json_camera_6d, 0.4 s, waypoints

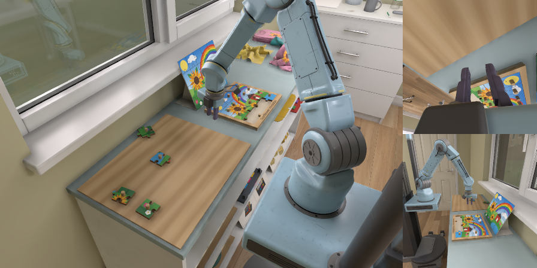R 49 -69 1069, 0 77 64, -65 -49 59, 25. Base. Camera 1504, 0 -77 -63
{"arm": {"position": [0.049, -0.069, 1.069], "rotation": [-0.761, 0.415, -0.498, -0.648, -0.486, 0.586], "gripper": 0.025}, "base": [0.000, 0.000, 0.000]}

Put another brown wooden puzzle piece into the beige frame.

{"arm": {"position": [-0.061, -0.007, 0.992], "rotation": [-0.616, 0.498, -0.611, -0.788, -0.397, 0.471], "gripper": 0.025}, "base": [0.000, 0.000, 0.000]}
